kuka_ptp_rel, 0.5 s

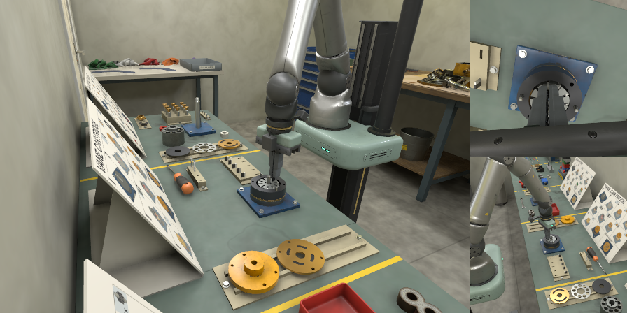R joints -20 27 12 122 -11 32 22, 406 211 78, 0 0 -100, -30 95 0, 2. Torso joints 516. Base. Camera 816 794 447, -40 -81 -42, -90 44 2

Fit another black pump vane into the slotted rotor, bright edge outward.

PTP_REL {A1 -0.29, A2 0.87, A3 -0.33, A4 0.05, A5 -0.31, A6 -0.92, A7 0.27}
GRIP(0.0)
